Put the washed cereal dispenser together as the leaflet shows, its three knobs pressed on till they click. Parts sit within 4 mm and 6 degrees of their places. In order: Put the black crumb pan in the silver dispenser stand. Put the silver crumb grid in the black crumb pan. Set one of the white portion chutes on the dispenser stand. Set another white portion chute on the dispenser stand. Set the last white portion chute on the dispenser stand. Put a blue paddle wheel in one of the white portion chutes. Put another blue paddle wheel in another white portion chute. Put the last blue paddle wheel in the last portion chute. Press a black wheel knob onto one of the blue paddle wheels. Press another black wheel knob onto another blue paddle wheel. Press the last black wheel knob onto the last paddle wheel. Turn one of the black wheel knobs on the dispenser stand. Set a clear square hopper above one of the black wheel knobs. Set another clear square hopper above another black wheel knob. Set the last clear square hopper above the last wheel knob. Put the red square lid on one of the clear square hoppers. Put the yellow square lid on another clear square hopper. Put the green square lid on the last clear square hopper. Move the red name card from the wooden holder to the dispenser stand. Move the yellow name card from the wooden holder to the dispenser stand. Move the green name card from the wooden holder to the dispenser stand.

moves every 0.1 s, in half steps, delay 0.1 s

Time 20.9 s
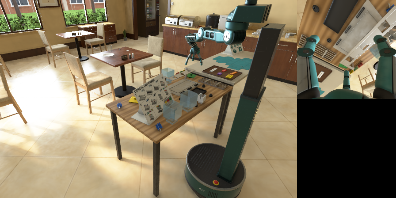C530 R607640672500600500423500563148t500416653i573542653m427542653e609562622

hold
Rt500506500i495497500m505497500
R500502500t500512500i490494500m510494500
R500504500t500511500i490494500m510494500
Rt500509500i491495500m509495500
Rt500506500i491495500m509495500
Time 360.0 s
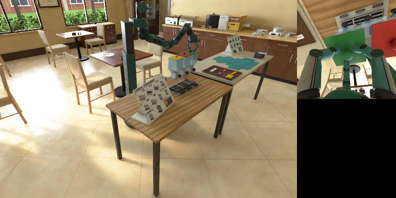C530 R607620708502600502400502503042t500472652i526515651m474515652e551610734

Rt500512495i485492494m515491494
Rt500511496i485491494m515492494
Rt500492503i506504503m494503503
Rt500490504i509505504m492505504
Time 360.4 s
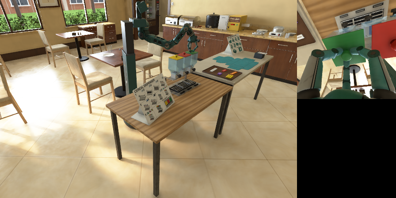C530 R607621707502600502400501503024t500480649i517510649m482510649e551610734

Rt500489503i510506504m491505504
R500492500t500502500i499500500m501499500
R500478500t500513496i487492495m514492495
R501462502t500522492i476486488m524486488
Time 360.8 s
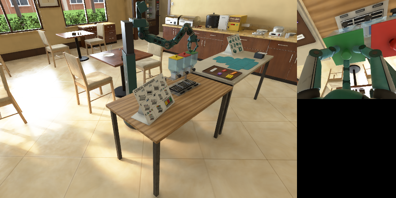C530 R607619707502600502400502503037t500473652i523513652m477513652e551609734

R501450506500498500500t500520491i476486487m523486487
R504450523500490496500t500496502i504502503m496502503
R510464548501478490500t500485506i515509508m485508508
R517490574502466487500
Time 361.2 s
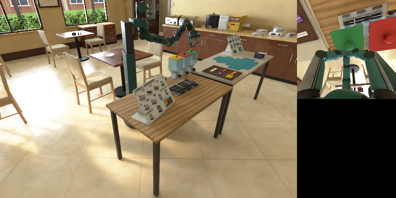C530 R608609711504600502400504498008t500486648i509505647m490506648e553602733

R520516595501454486500
R517540606501448483500
R511560608501446483500t500500501
R499578599501446483500
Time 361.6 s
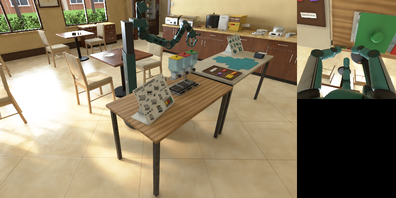C530 R612614732515599505408516463031t500475652i520512652m479512652e555611740

R483592585504448484500
R471604569505452485500
R460610554505456485500
R452612541505460485500
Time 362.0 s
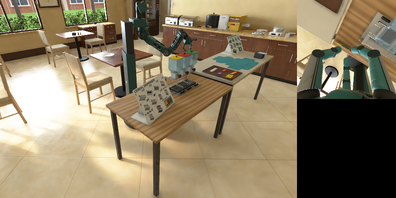C530 R609634750524596514431527432031t500476653i521512652m479512652e549633748

R445614529503464486500
R439614518503466486500
R437614512503468486500
R439614507503472486500
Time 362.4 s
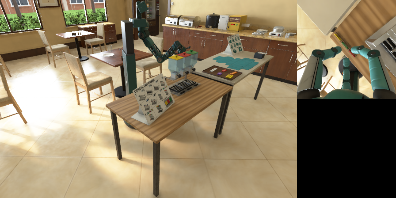C530 R596659756530593523456535417031t500476653i521512652m479512652e532654753

R441614503503476486500
R447610501503480489500
R460606499502484492500
R474586499501490495500
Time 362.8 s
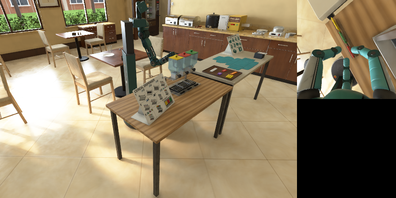C530 R584684757534589531474540412031t500476653i521512652m479512652e514667759

R490556499
R499532498
R500514500
R500504500
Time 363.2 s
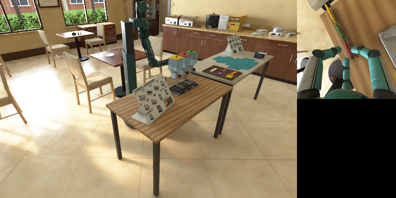C530 R582695757535588532477541412031t500476653i521512652m479512652e508670762

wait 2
R497508499497500499500t500506499i497498500m504498500
R497516499t500506499
R497524499t500505500i496498500m504498500
R500528500t500504500i496498500m504498500
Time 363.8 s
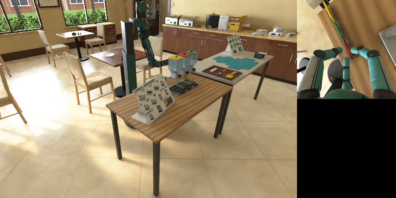C530 R582697757535588531477540411025t500480652i519511652m481511652e507670763

R500526500t500504500i496498500m504498500
R500518500t500504500i496498500m504498500
R500510500t500504500i496498500m504498500
Rt500504500i496498500m504498500
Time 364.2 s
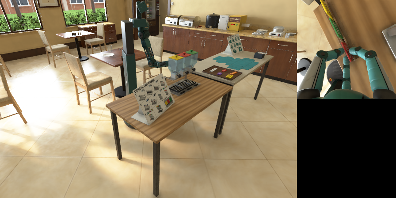C530 R582703757535588531478540411015t500485652i514508652m486508652e506671763

Rt500504500i496498500m504498500
Rt500504500i496498500m504497500
Rt500502500i500500499m505497500
Rt500499500i500500499m505497500
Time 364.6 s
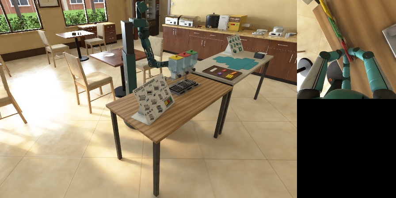C530 R582703757535588531477540411007t500490652i511506653m490506653e506671763

Rm506497500
Rt500509496i488493494m511494493
Rt500518490i477487485m521488483
Rt500524485i470482477m528484474
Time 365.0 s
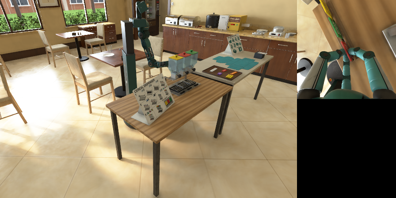C530 R582703757535588531477540411003t500491652i512507652m494503653e506671763

hold
Rt500521486m526485476
hold
hold
R500482500
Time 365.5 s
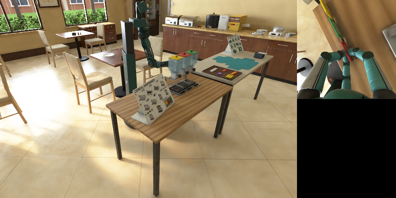C530 R582703757535588531477540411000t500494651i510506652m495503652e506671763

R500466500499500498500
R504454500497498495500
R512448497492494491500
R530448496484486477500
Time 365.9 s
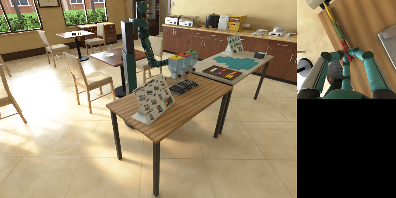C530 R582695757537588529480539410000t500494651i510506652m495503651e507671763

R546454495475478466500
R553460499467472461500
R555464502462470460500
R554470505460468461500
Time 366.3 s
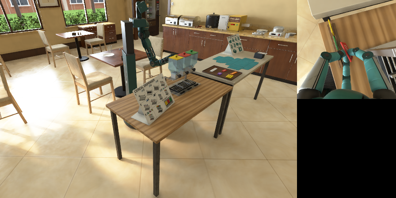C530 R593685756554582519504521402000t500494651i510506652m495503651e512669761

R552472509459468464500
R550476514457468467500
R548478518454468470500
R547482523453468472500
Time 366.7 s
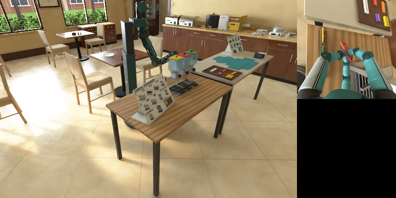C530 R605679758571570510529484406000t500494651i510506652m495503651e517667763

R544482527452470475500
R540484532451470476500
R536486537448468480500
R532488541449468484500
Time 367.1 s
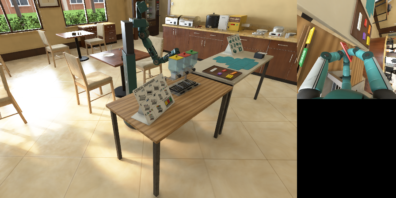C530 R615675764581558505543445428000t500494651i510506652m495503651e522665767

R528490546448468487500
R524492551446466488500
R521494555447466490500
R516496561448468494500
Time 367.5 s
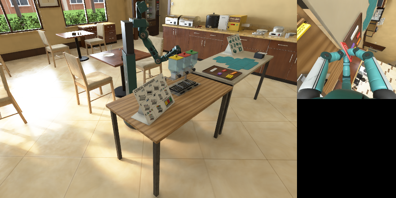C530 R621673774586551504550419469000t500494651i510506652m495503651e525665774

R510498564447466497500
R505500567448464499500
R500502570449464500500
R495502573450464502500
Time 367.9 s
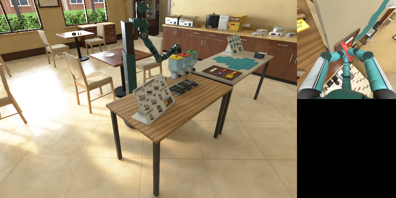C530 R623673789585552507550415517000t500494651i510506652m495503651e528664783

R490502576449462505500
R485504579451460508500
R481506581453458507500
R479508581456456508500
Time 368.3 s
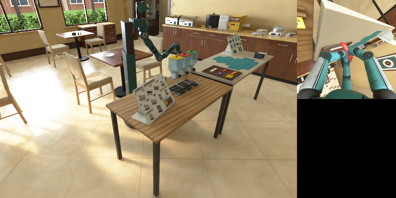C530 R621674806580559511542432561000t500494651i510506652m495503651e528662794

R474510581457456507500
R469510580460454508500
R464510580460452508500
R461510579460450508500
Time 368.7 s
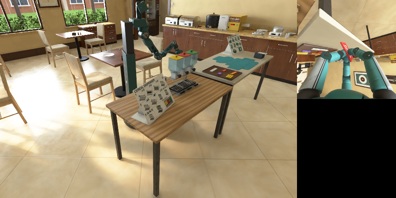C530 R614676824571568517518459589000t500494651i510506652m495503651e526662803

R459512579463450508500
R458510574465448507500
R456510571465448505500
R452512568465448505500
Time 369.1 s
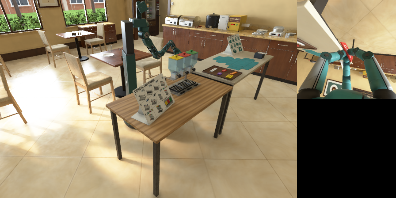C530 R605679841559578521482487597000t500494651i510506652m495503651e522661810

R452512564465448505500
R452510559467446503500
R451510555468446501500
R451510550467446499500
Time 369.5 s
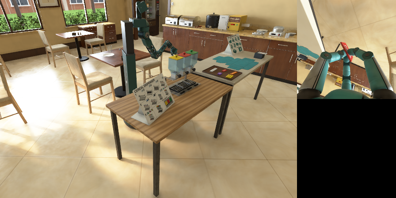C530 R594681856547585522445510583000t500494651i510506652m495503651e516662815

R452508545464448498500
R455506538464448498500
R458506535465448496500
R461504528464450494500
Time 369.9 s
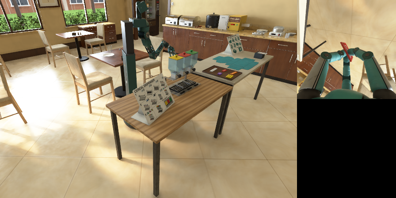C530 R584683865541590515418529549000t500494651i510506652m495503651e510664817

R461504521462452495500
R465502516459452494500
R472500515458454493500
R477498512459456494500
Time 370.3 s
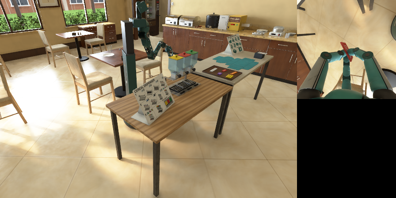C530 R576684869542591502409542505000t500494651i510506652m495503651e505665817

R482498509462458495500
R489498509472468496500
R496498509483480499500
R499498505493490500500
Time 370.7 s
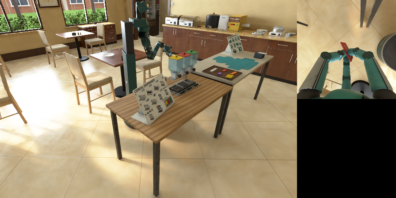C530 R573683871546588491414541469000t500494651i510506652m495503651e502666818

hold
hold
R500500500
hold
B497500501
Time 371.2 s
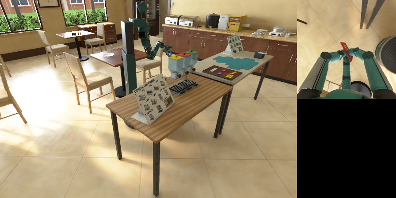C530 R573683872546588491415541466000t500494651i510506652m495503651e502666818

B493500504
B488500508
B483500511
B477500513
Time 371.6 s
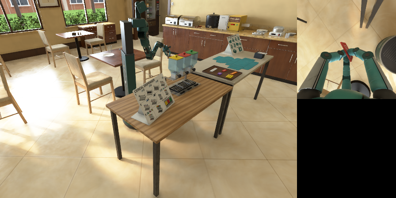C530 R568683873546588492416541465000t500494651i510506652m495503651e499666818

B473500515
B468499518
B464499522
B459499523
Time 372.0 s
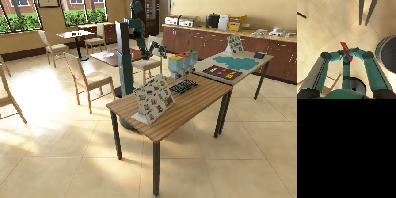C530 R550683874546588494418541461000t500494651i510506652m495503651e486666815

R497498499 B455499525
B451499528
B448499530
B445498533
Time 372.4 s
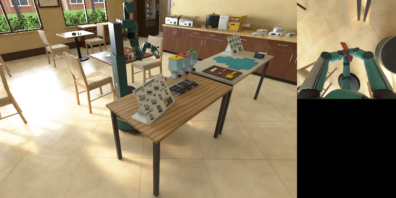C530 R523683873547588498421541454000t500494651i510506652m495503651e464666810

B441498535
B438498535
B435498537
B433497539
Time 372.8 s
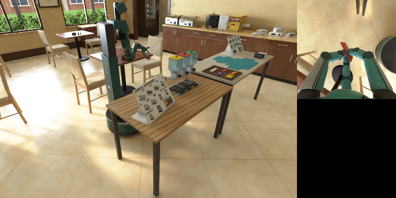C530 R487683869547588503427541446000t500494651i510506652m495503651e437666800

B431497540
R498500501 B430497540
B429497541
B428497541
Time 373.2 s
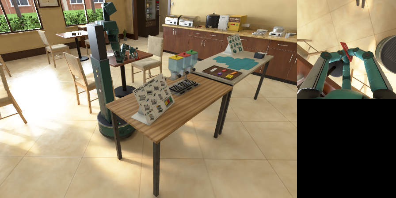C530 R446683860546588509434541437000t500494651i510506652m495503651e405666785

B426497542
B426497542
B427497542
B428497542
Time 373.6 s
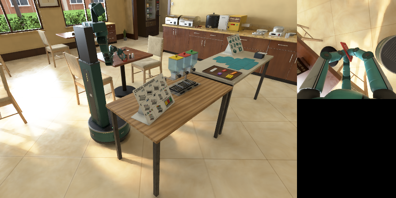C530 R405683844545588515443541429000t500494651i510506652m495503651e374666765

B428497541
B429497540
B431497540
B433497539
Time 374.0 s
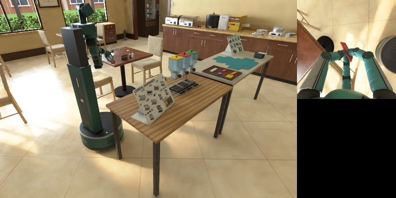C530 R367683824542588520453541422000t500494651i510506652m495503651e347666742

B435497537
B438498535
B441498533
R503500501 B443498533
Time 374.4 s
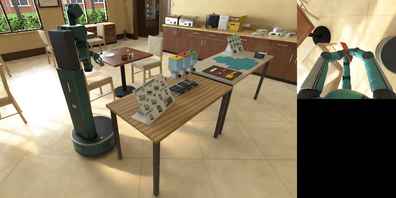C530 R336683802540588525462541417000t500494651i510506652m495503651e325666717

B446498531
B450498528
B455498526
B459499523
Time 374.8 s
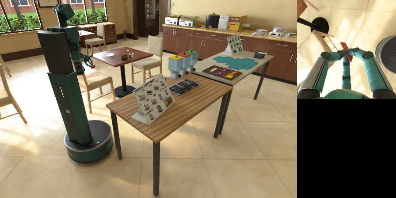C530 R312683781537588529470541414000t500494651i510506652m495503651e309666695

B463499519
R503502501 B467499518
R503500501 B472499515
B477499511
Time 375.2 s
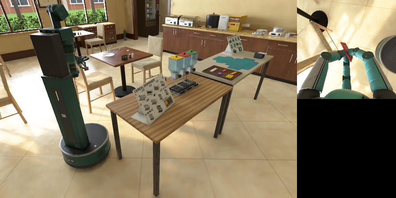C530 R297683766535588531476541412000t500494651i510506652m495503651e299666679

B481499508
B486500506
B492500504
B497500503
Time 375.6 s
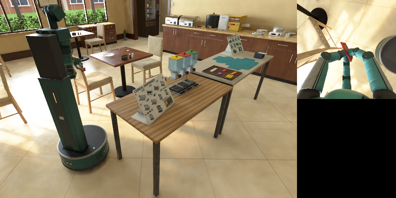C530 R291683758534588532478541411000t500494651i510506652m495503651e294666670

B498500504
R501502502 B496500506
B492500508
R500498496499500498500 B489499509
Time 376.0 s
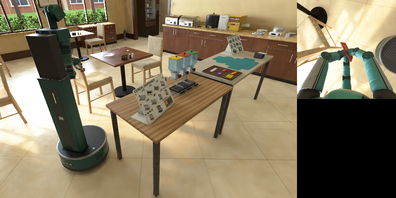C530 R289683757534588532479541411000t500494651i510506652m495503651e294666669

B486499511
B482499512
B479499513
B476499515
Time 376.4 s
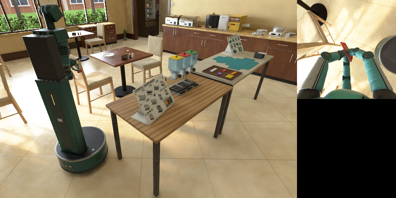C530 R281683749533588533483540410000t500494651i510506652m495503651e289666662

B473499518
B470499520
R497498499 B467499522
B463499525
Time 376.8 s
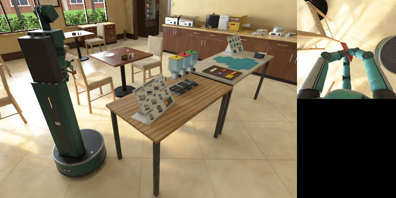C530 R269683735531588536490540409000t500494651i510506652m495503651e283666649

B461499527
B458499529
B455499532
B453499535
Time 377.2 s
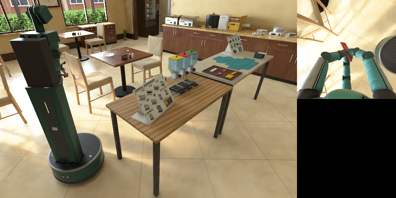C530 R253683713527588538498540408000t500494651i510506652m495503651e276665630

B451499537
B448499540
B445498543
R501500497 B443498545
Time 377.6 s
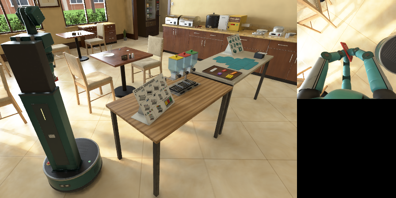C530 R236683684522588541509540409000t500494651i510506652m495503651e269665605

B441498545
B439498547
B437497550
B435497552
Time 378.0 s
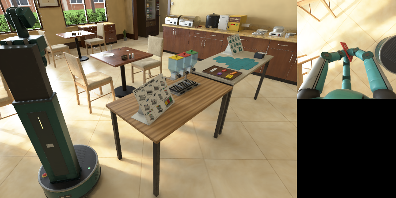C530 R221683647516588544522540411000t500494651i510506652m495503651e265666574

B434497552
B432497553
B431496555
B430496556
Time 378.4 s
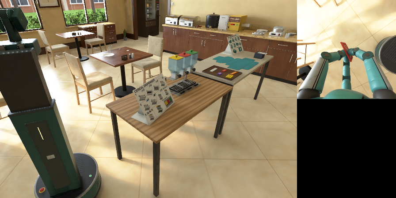C530 R210683603509588546537540416000t500494651i510506652m495503651e266666539

R500498500 B429496555
B428496555
B426496557
B426496557
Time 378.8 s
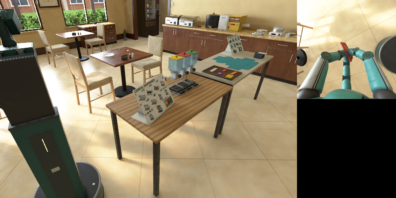C530 R207683555500588547551540424000t500494651i510506652m495503651e272665502

B426496558
B426495558
B425495558
B425495557
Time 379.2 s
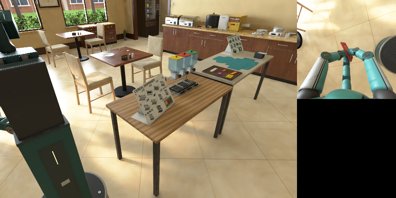C530 R212683505492588546564540435000t500494651i510506652m495503651e286665465

B425496556
B425496556
B426496557
B427496557
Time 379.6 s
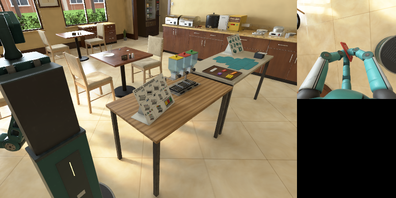C530 R227683457483588544575540447000t500494651i510506652m495503651e307665431

B427496555
B428496555
B428496554
B430496553
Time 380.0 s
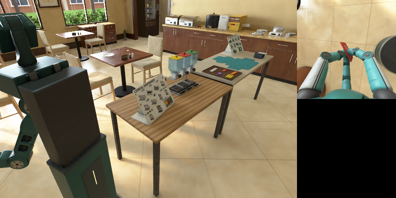C530 R250683413476588540583540462000t500494651i510506652m495503651e333665402

B431496552
B433496550
B434497548
B436497547
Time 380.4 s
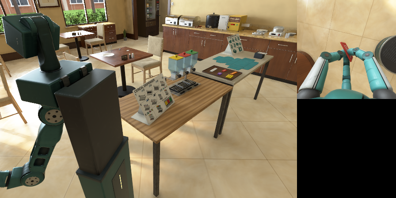C530 R278683376469588536588540476000t500494651i510506652m495503651e362665379

B437497547
B439497545
B442498543
B444498541
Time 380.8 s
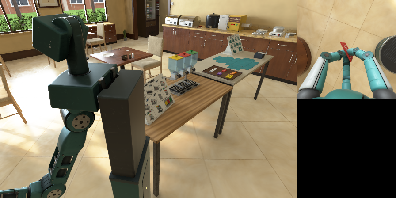C530 R308683347464588531591540490000t500494651i510506652m495503651e392665363

B446498540
B448498539
B450498537
B453499535
